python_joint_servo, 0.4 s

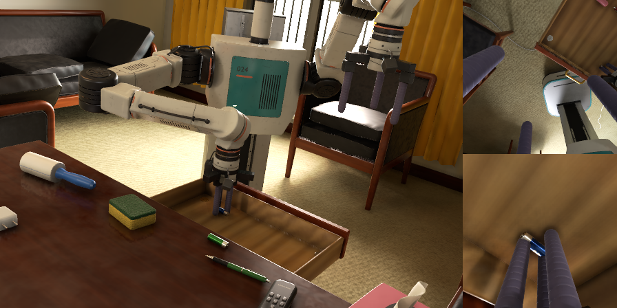R joints 82 46 91 116 49 106 171, 514 -131 698, 0 0 -100, 71 -71 0, 23. L joints 145 -2 13 56 29 -108 46, 696 148 1064, 0 0 -100, 0 -100 0, 116. Torso joints 541. Camera 1723 -322 1333, -92 15 -36, 12 99 12
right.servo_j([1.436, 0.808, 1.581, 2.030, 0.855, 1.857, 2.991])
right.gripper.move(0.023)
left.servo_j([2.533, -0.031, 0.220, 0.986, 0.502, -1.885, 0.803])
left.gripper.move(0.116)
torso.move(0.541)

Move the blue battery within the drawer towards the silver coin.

right.servo_j([1.477, 0.812, 1.595, 2.037, 0.881, 1.895, 2.974])
right.gripper.move(0.019)
